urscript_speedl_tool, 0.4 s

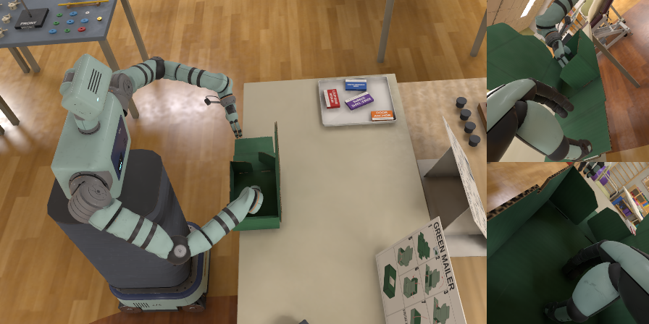R -117 1504 910, 0 100 0, 16 0 99, 43, tips 12 11 105, 18 67 105, 4 67 105. L -189 1458 1221, 12 95 -28, -34 31 89, 43, tips 13 -12 104, 17 -67 105, 4 -67 106. Base. Camera 1519, -9 80 59, 99 11 0

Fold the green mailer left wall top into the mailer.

speedl(in_tool([0.000, 0.000, 0.000, 0.00, 0.00, 0.00]), a=5) # right
rq_move(166) # right
set_thumb([0.003, 0.003, -0.001]) # right
set_index([0.000, 0.000, 0.000]) # right
set_middle([0.000, 0.000, 0.000]) # right
speedl(in_tool([-0.134, -0.065, 0.071, -0.29, -0.01, -0.16]), a=5) # left
rq_move(118) # left
set_thumb([0.000, 0.000, 0.000]) # left
set_index([0.000, 0.000, 0.000]) # left
set_middle([0.000, 0.000, 0.000]) # left
set_base([0.000, 0.000, 0.000])
